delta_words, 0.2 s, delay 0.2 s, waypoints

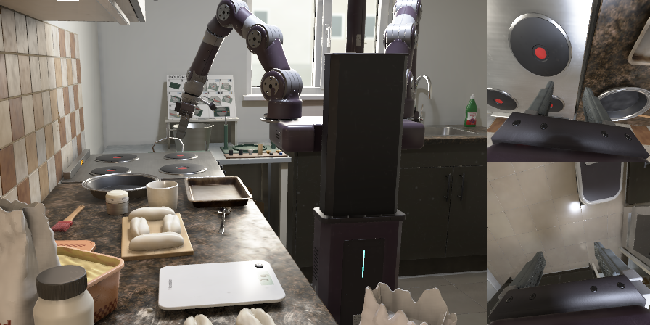R 616 286 1815, 0 100 0, -99 0 -14, 94. L -234 248 1757, -28 96 -1, 4 0 -100, 56. Base. Camera 407, 0 20 98, 100 0 0

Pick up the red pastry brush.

R right 0 tipaway 0 L left 69 down 5 near 80 tipnear 1 ccw 15 tipleft 3 B500500500
